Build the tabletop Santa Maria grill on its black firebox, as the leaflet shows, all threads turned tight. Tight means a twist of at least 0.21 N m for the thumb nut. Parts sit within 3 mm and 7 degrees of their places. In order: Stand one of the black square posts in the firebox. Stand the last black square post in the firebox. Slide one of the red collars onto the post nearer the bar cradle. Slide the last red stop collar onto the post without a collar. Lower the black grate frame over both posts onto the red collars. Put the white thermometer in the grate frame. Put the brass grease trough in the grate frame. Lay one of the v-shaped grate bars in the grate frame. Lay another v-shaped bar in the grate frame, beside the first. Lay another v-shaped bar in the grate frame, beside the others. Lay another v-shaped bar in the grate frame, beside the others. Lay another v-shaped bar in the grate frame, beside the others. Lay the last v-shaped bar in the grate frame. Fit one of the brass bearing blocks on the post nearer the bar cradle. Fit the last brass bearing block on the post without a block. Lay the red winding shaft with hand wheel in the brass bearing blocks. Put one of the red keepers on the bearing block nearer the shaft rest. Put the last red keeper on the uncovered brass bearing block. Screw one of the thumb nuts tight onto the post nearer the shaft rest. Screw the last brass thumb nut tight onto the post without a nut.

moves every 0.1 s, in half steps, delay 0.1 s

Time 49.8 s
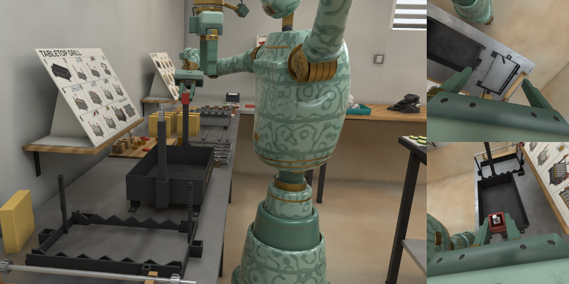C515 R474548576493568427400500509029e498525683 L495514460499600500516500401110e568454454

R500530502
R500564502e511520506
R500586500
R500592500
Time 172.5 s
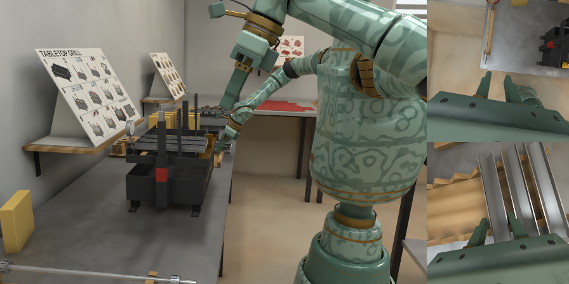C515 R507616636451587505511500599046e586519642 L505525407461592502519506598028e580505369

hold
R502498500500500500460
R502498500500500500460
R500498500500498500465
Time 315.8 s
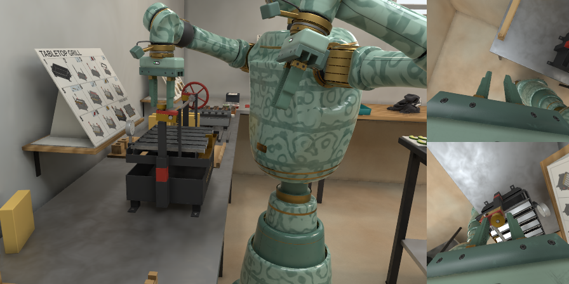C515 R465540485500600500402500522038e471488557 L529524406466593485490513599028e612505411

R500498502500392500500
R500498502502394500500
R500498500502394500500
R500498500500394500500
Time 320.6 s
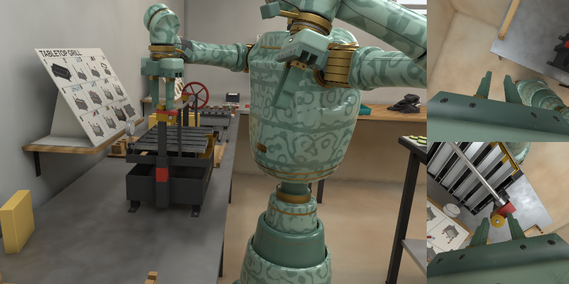C515 R465540485500600500581500442038e469503554 L529524406466593485490513599028e612505411

R500498502500492500500
R500498502500456500500
R502498502500416500500
R500498500500398500500
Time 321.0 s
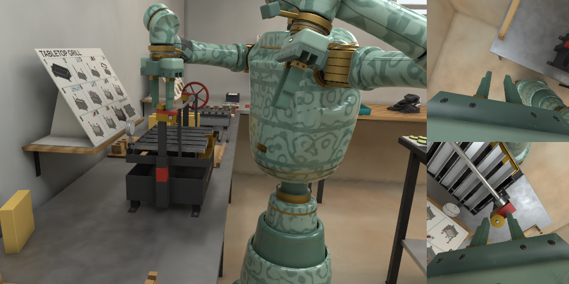C515 R465540485500600500592500461038e469501555 L529524406466593485490513599028e612505411

R500500500500394500500
R500498500500394502500
R502498500500392502500
R500498500500392500500
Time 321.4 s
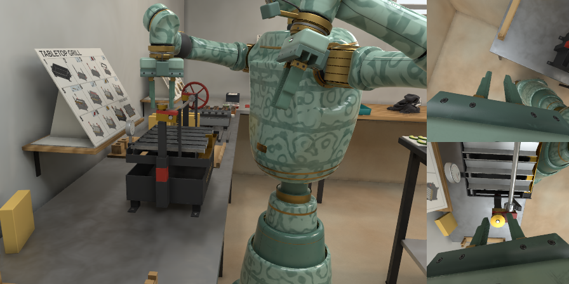C515 R465540485500600500593500536038e469497556 L528524406466593485490513599028e612505411

R500500502500392500500
R500498502500394500500e500492504
R502498502500394500500
R500500500500392500500
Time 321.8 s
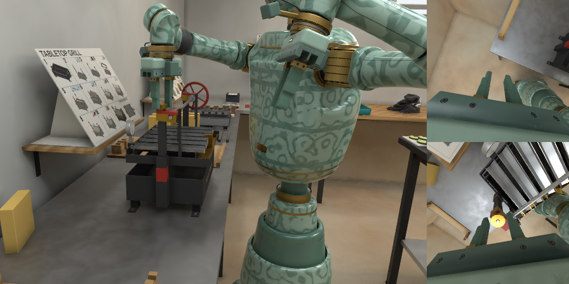C515 R465540485500600500540500592038e469494556 L528524406466593485490513599028e612505411

R500500500500392502500
R500498500500392502500
R500498502500392500500
R500498500500394500500
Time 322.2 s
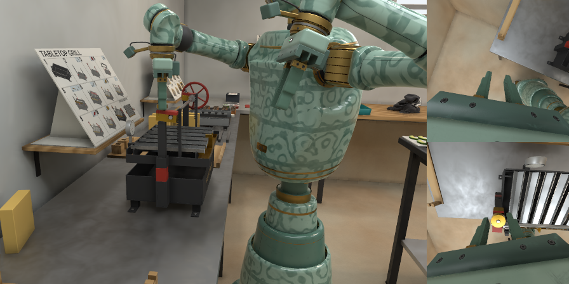C515 R465540485500600500463500593038e470491556 L529524406466593485490513599028e612505411

R500498500500394500500
R500500500500392502500
R502498502500394502500
R502498502500394500500
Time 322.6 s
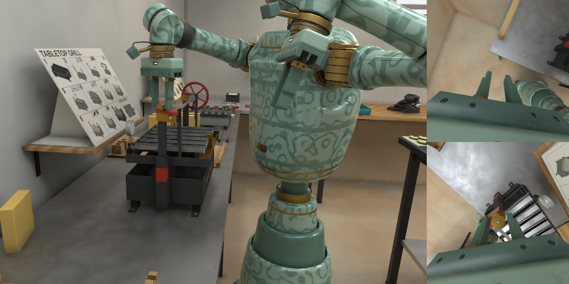C515 R465541485500600500408500540038e471488557 L529524406466593485490513599028e612505411

R500498500500392500500
R500500500500392500500e500500498
R500500500502394500500
R500500502502394502500
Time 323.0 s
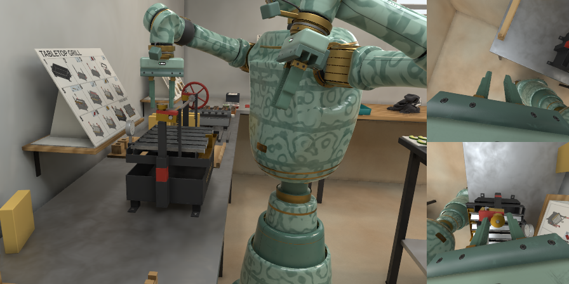C515 R465541485500600500407500463038e471487556 L529524406466593485490513599028e612505411

R502498500500394502500
R502498502500394500500
R500498500500392500500
R500500500500392500500
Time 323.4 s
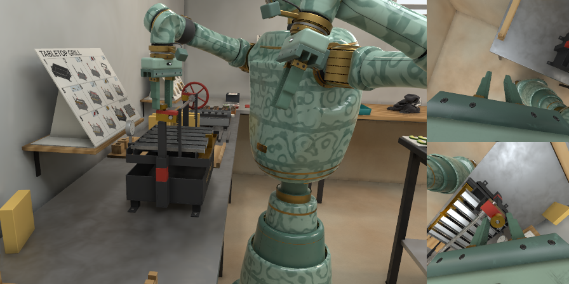C515 R465540485500600500460500409038e472485557 L529524406466593485490513599028e612505411

R500500500502400500500
R500498502502438500500
R500498502500476500500
hold
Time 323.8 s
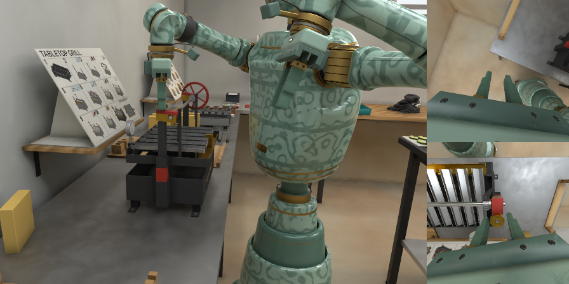C515 R465541485500600500516500401038e472484557 L529524406466593485490513599028e612505411

hold
R502500500500500500462
hold
hold
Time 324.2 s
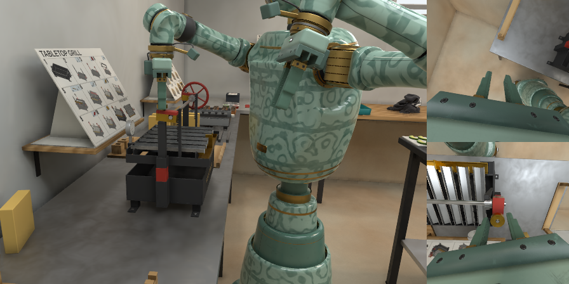C515 R465541485500600500517500401029e472484557 L529524406466593485490513599028e612505411

hold
R500498500500508500500
R500498500500544500500
R500498502500582500500
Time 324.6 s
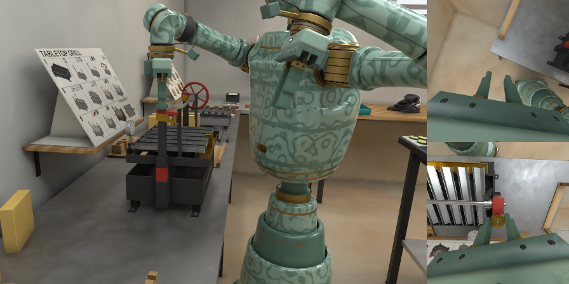C515 R465541485500600500511500401029e472484556 L529524406466593485490513599028e612505411

R502498502498602500500
R502498502498606500500
R502498500500608500500e496514500
R502498500500608498500
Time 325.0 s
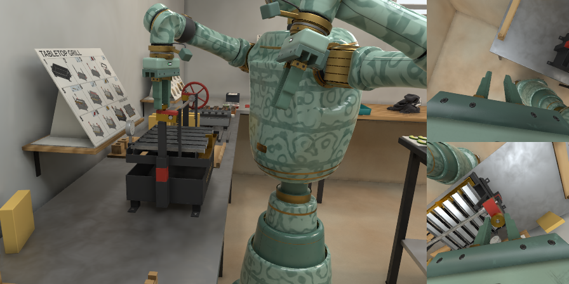C515 R465541485500600500441500419029e471486557 L528524406466593485490513599028e612505411

R502498500498608498500
R502498502498608500500
R500498502500606500500
R500498500500606500500
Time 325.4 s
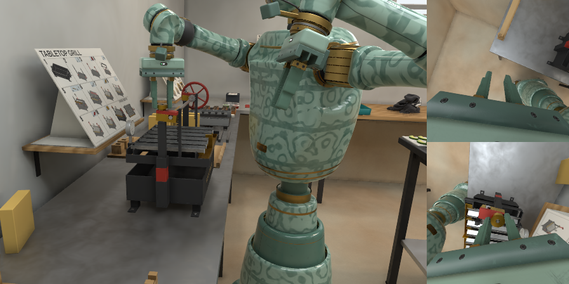C515 R465541485500600500401500484029e471488557 L528524406466593485490513599028e612505411

R502498500500606498500
R502498500498608500500
R502498502498608500500
R502498502498608498500
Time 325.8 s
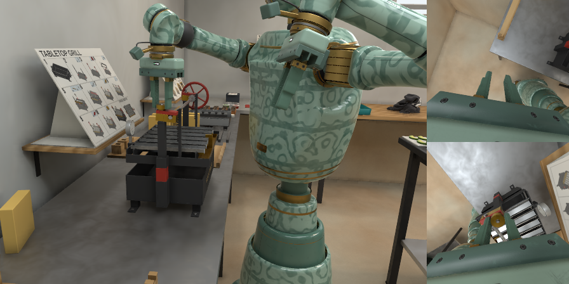C515 R465541485500600500419500559029e470489557 L528524406466593485490513599028e612505411

R502498500500606498500e498516498
R502498500500608498500
R502498500498608498500
R502498502498608500500
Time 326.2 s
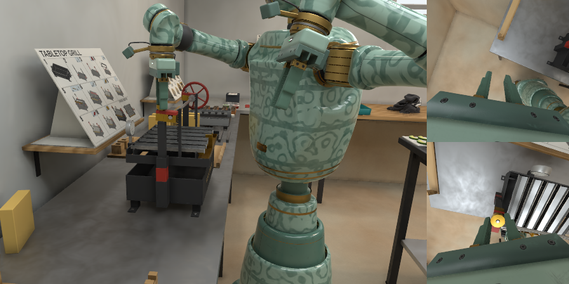C515 R465541485500600500484500599029e470492556 L528524406466593485490513599028e612505411

R502498502498608500500
R502498502500608498500
R502498500500606498500e498524498
R502498500500606500500
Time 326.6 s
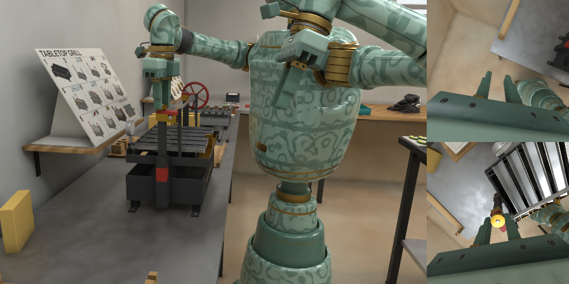C515 R465541485500600500559500581029e469496556 L529524406466593485490513599028e612505411

R502498500500606500500
R502498502498606500500
R502498502498606500500
R502500502500608498500
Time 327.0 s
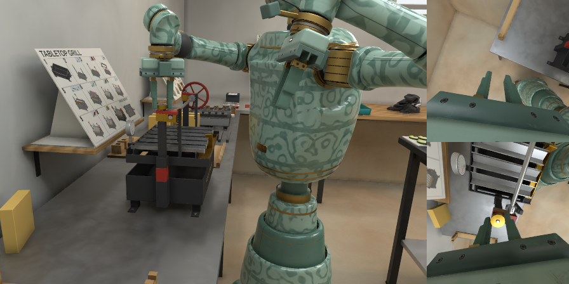C515 R465541485499600500599501516029e469499555 L529524406466593485490513599028e612505411

R502500500500608498500
R502500500500600498510
R502500502500562500509
R502500502500522500500
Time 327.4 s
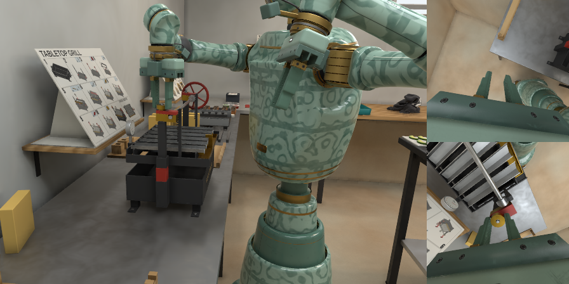C515 R465541485500600500584500445039e469502554 L529524406466593485490513599028e612505411

hold
R500498500500494500500
R500498500500456500500
R500498500500416500500
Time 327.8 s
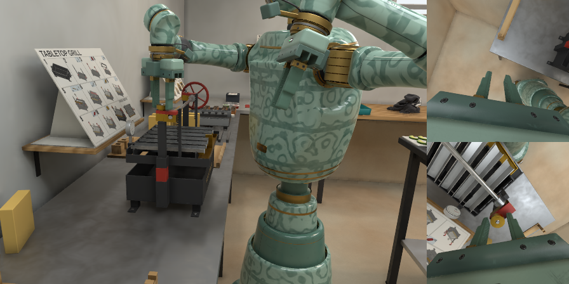C515 R465541485500600500584501446038e469501554 L529524406466593485490513599028e612505411

R500498502500396500500
R500500502500392500500
R502498500500392500500
R502498500500394500500
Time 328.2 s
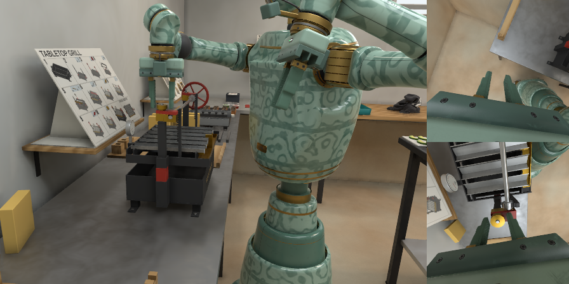C515 R465541485500600500598500518038e469497556 L529524406466593485490513599028e612505411

R500498500500394500500e500492504
R500500502500392500500
R500498502500392500500
R500498500500394502500
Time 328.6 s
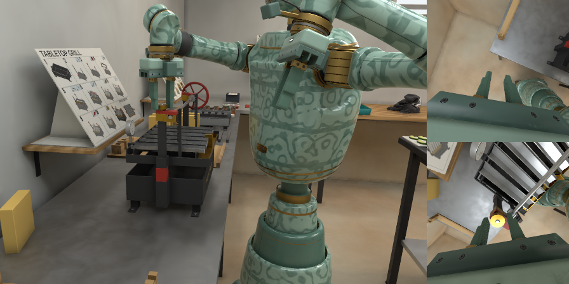C515 R465541485500600500557500582038e469495556 L528524406466593485490513599028e612505411

R500498500500394502500
R500498500500392502500
R500500502500394500500
R500500502500394500500
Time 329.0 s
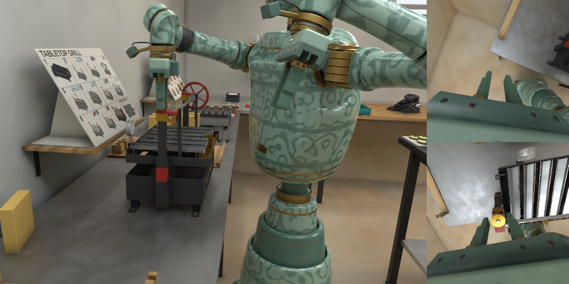C515 R465541485500600500482500598038e470491556 L529524406466593485490513599028e612505411

R500498500500394500500
R502498500500392502500
R502498500500392502500
R500500502500392500500
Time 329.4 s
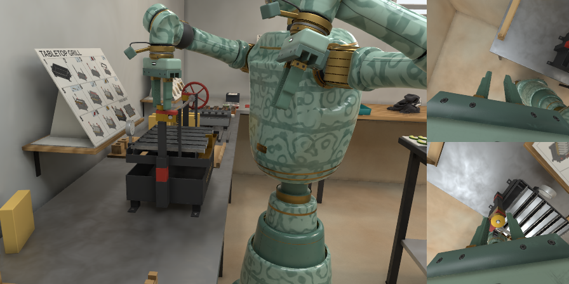C515 R465541485500600500418500557038e470489557 L529524406466593485490513599028e612505411

R500498502500392500500
R500498500500394500500
R502498500502392502500
R500500500502392502500
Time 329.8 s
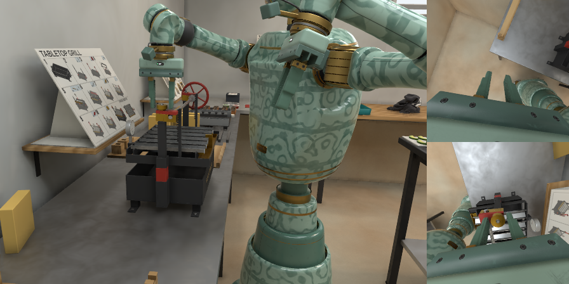C515 R465541485500600500402500483038e471486557 L529524406466593485490513599028e612505411

R500500500500392500500
R500500502500402500500e498500502
R500498502500438500500
R502498502500476500500
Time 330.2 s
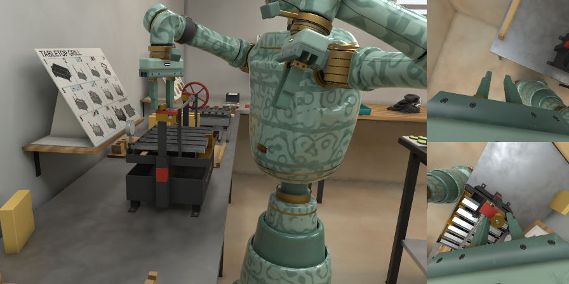C515 R465541485500600500439500421038e471485557 L528524406466593485490513599028e612505411

R502500500
R500500500500500500462
hold
hold
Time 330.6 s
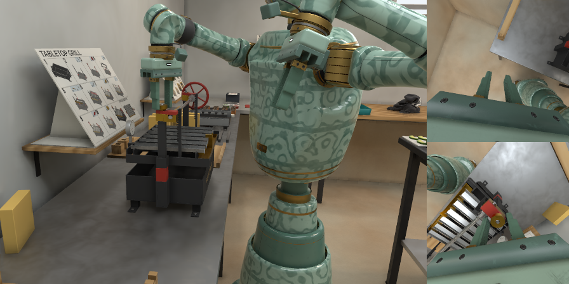C515 R465541485500600500442500418028e471486557 L529524406466593485490513599028e612505411

hold
R500498500500508500500
R500498500500544500500
R502498502500582500500
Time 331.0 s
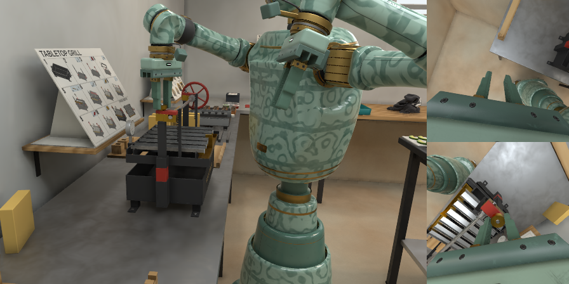C515 R465541485500600500438500422027e471486556 L529524406466593485490513599028e612505411

R502498502498602500500
R502498502498608500500
R502498500500608498500
R502498500498606498500
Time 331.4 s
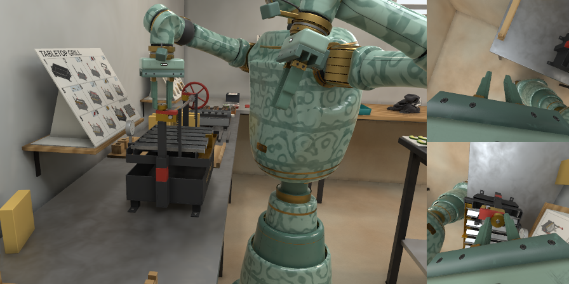C515 R465541485500600500401500484027e471487556 L528524406466593485490513599028e612505411

R502498500498606498500e494518502
R502498502498606498500
R502498500500608498500
R502498500500606498500
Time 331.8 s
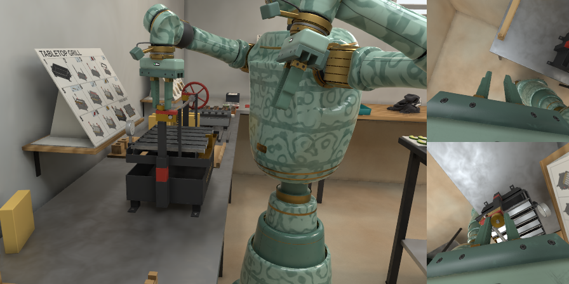C515 R465541485500600500418500558027e470490556 L528524406466593485490513599028e612505411

R502498502498608498500
R502498502498606498500
R502498500498606498500
R502498500498606498500
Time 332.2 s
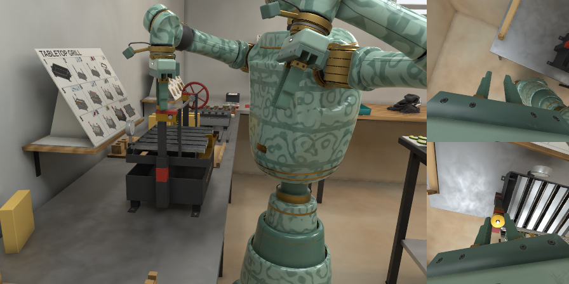C515 R465541485500600500483500599027e470492556 L528524406466593485490513599028e612505411

R502498500498606498500e496520498
R502498500498600500500
R502498500498564500500
hold
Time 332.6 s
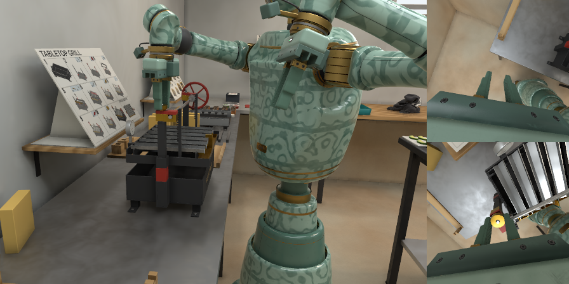C515 R465541485500600500553500585027e469495556 L528524406466593485490513599028e612505411

hold
hold
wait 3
R504498500
hold
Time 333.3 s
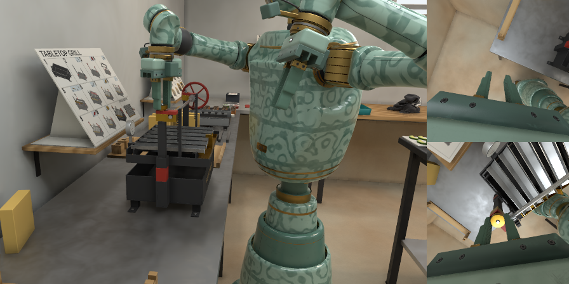C515 R465541485500600500556500583027e469495556 L528524406466593485490513599028e612505411

hold
hold
R502498500498540498500
R502498500498572498500
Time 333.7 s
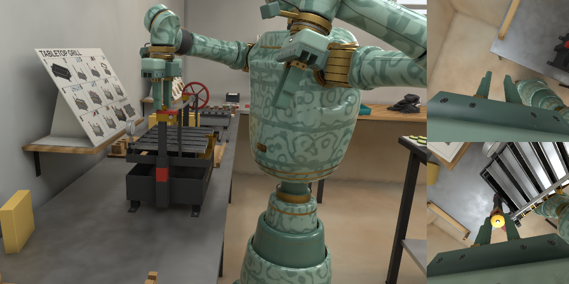C515 R465541485500600500564500577027e469495556 L528524406466593485490513599028e612505411

R502498500500556498500
R502498500500520500500
R502498500500504500500
hold
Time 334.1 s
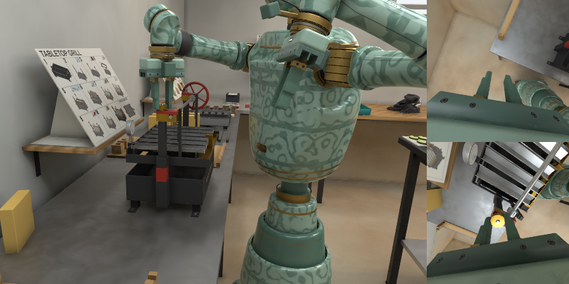C515 R465541485500600500581500558027e469496556 L529524406466593485490513599028e612505411

hold
R502498502500520500500
R502498502500536500500
R502498502500528500500
R502498502500512500500
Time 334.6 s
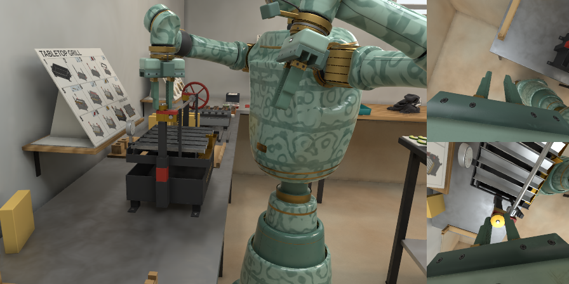C515 R465541485500600500589500545027e469497556 L528524406466593485490513599028e612505411

hold
hold
R502498500500520498500
R500498500500536498500
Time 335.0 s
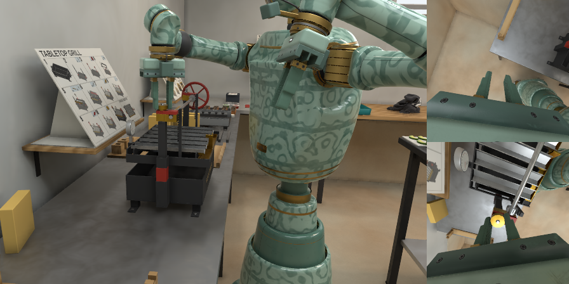C515 R465541485500600500591500541027e469497556 L528524406466593485490513599028e612505411

R502498500500528500500
R502498500500512500500
hold
hold
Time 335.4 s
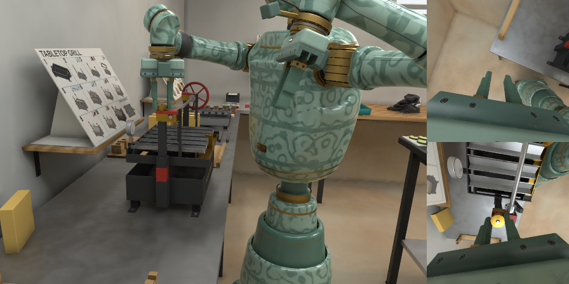C515 R465541485500600500597500526027e469498556 L528524406466593485490513599028e612505411

R502498502500520500500
R502498502500536500500
R502498502500528500500
hold
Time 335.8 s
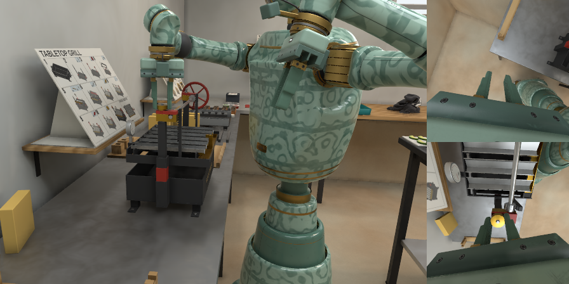C515 R465541485500600500599500511027e469498556 L528524406466593485490513599028e612505411

hold
R492496492500486500500
R484496484500472500500
R486496484498478500500
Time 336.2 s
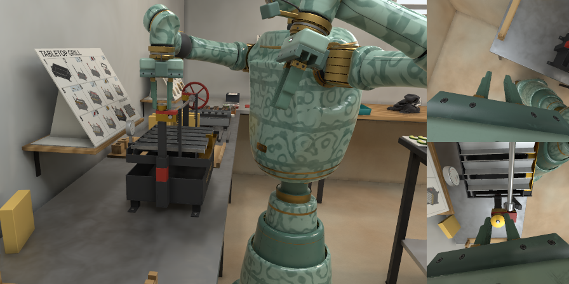C515 R464541484501600501599499516027e470497554 L529524406466593485490513599028e612505411

hold
hold
hold
R506498502
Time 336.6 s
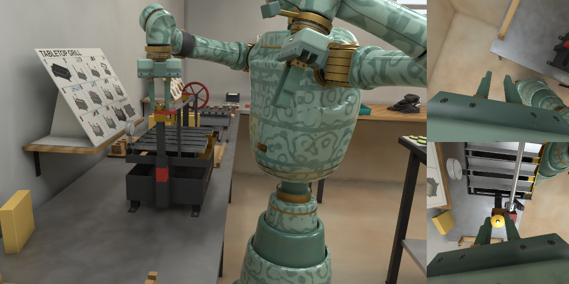C515 R464541484502600501598498522027e470497553 L529524406466593484490513599028e612505411

R518498512
R520498512498498502500
R510498510
R500498502
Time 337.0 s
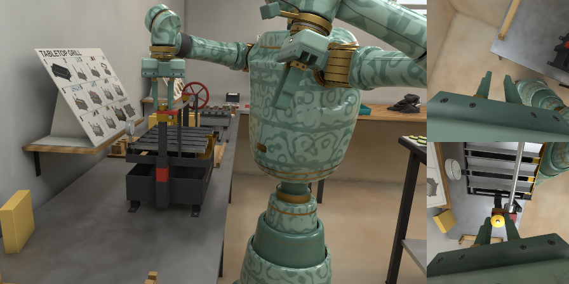C515 R466541485499600499597501522027e468498556 L528524405466593485490513599028e612505411

R496498498502498498511
R496496498
hold
hold
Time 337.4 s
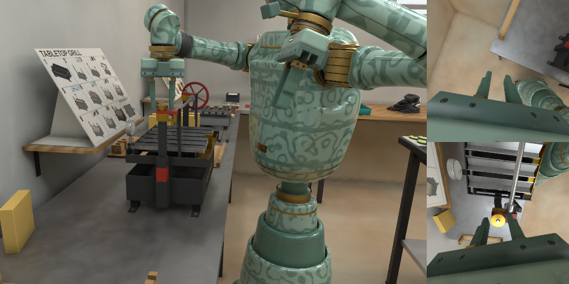C515 R465540485500600500597500523038e469497555 L529524406466593485490513599028e612505411

hold
hold
hold
R502500502
R502502504500500500462
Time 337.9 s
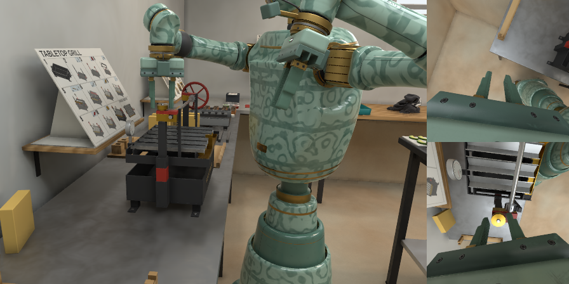C515 R465540485500600500597500523038e469497556 L529524406466593485490513599028e612505411

R502502504
hold
hold
R502500500500504500500
R502500500500522500500
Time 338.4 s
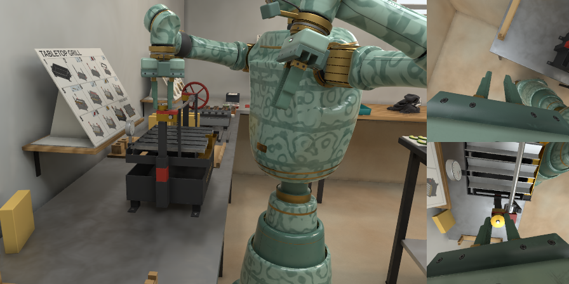C515 R465541485500600500597500523027e469498556 L529524406466593485490513599028e612505411

R502500500500538500500
R502500502500530500500
R502500502
R502500502500506498500
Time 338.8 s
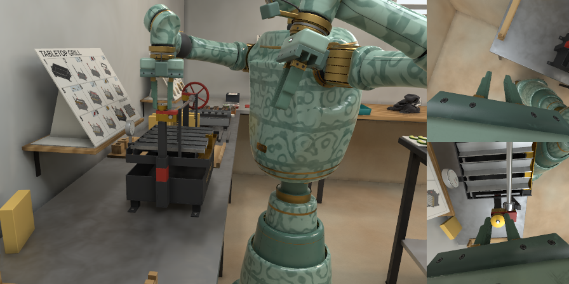C515 R465541485499600500600501506027e469498556 L528524406466593485490513599028e612505411

hold
hold
R502500502500510500500e500510496
R502500502500518500500
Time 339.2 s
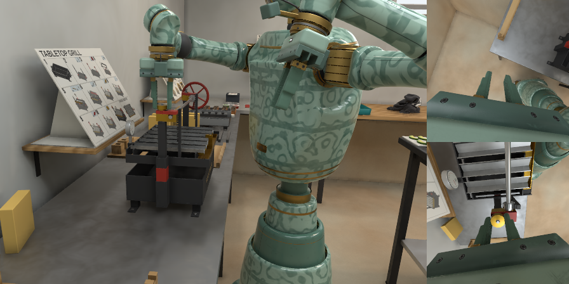C515 R465541485500600500600500504027e469499556 L528524406466593485490513599028e612505411

hold
R502500502500508500500
hold
hold
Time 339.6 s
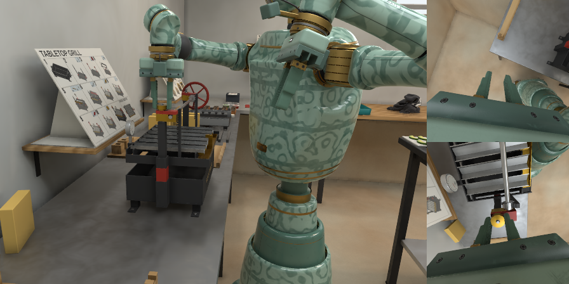C515 R465541485500600500600500498027e469500555 L528524406466593485490513599028e612505411

R502500498500488500500
R500500498500474500511
R498498498500478500500
hold
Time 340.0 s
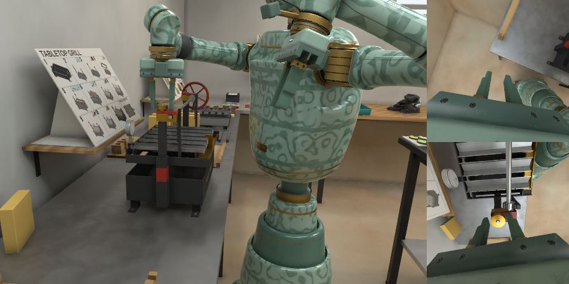C515 R465541485499600500600501510038e469499555 L529524406466593485490513599028e612505411

R500498500500498498500
hold
R502498500500500500500
hold
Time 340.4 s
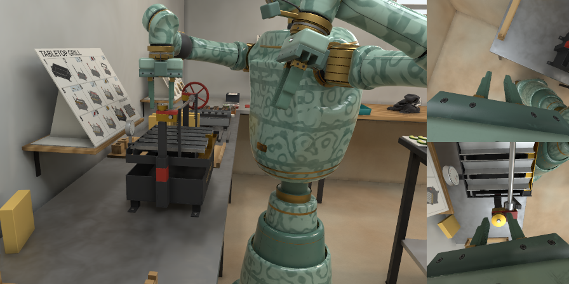C515 R465541484500600500599500510038e469499555 L529524406466593485490513599028e612505411

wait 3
R500500502
hold
R500500502
hold
hold
R502472502
R500446504500498500500
